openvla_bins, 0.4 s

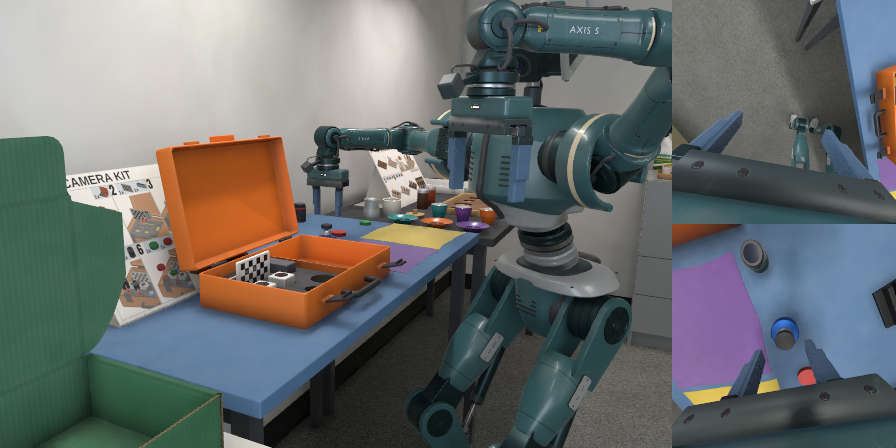R -24 -36 1667, -1 98 21, -88 -11 45, 56. L 203 -51 804, -1 98 21, -46 -19 87, 110. Base. Camera 417, 1 -98 -21

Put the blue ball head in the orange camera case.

128 139 131 128 127 128 129 128 128 128 128 128 128 255 128 128 128
